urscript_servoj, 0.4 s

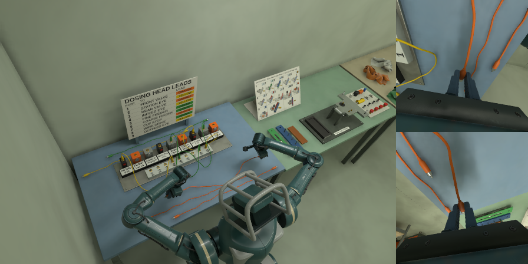R joints 110 71 -105 113 -98 104 -42, 401 -408 89, -1 -34 -94, 99 -15 4, 13. L joints 109 41 -104 115 -86 97 -20, 411 202 88, 6 28 -96, -100 4 -6, 13. Torso joints 307. Base. Camera -211 456 1451, 53 -34 -77, -47 -88 7
servoj([1.9189, 1.2432, -1.8375, 1.9640, -1.7069, 1.8222, -0.7378]) # right
rq_move(225) # right
servoj([1.9106, 0.7223, -1.8185, 2.0127, -1.5024, 1.6989, -0.3556]) # left
rq_move(225) # left
set_torso([0.307])
set_base([0.000, 0.000, 0.0000])

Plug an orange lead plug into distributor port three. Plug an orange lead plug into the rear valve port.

servoj([1.9375, 1.1267, -1.6944, 1.8270, -1.4961, 1.7228, -0.3914]) # right
rq_move(230) # right
servoj([1.8827, 0.9753, -1.6654, 2.0606, -1.4779, 1.3960, -0.4417]) # left
rq_move(231) # left
